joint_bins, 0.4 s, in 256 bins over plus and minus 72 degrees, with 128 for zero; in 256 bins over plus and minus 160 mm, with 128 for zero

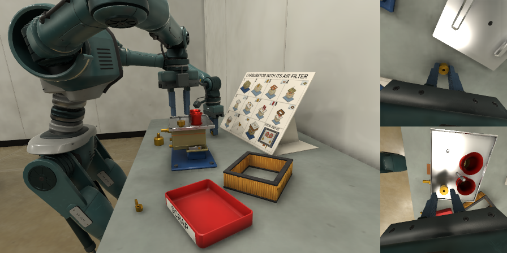R joints 101 48 -101 125 -85 83 148, 358 -161 172, -1 0 -100, 95 31 -1, 31. L joints 83 25 -107 80 -93 69 73, 508 115 21, 1 0 -100, -27 96 -1, 22. Torso joints 398. Base. Camera 342 -826 295, 6 97 -25, 100 -8 -5

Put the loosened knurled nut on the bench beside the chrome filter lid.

127 128 127 128 126 127 128 73 128 128 128 128 128 128 128 31 128 128 128 128
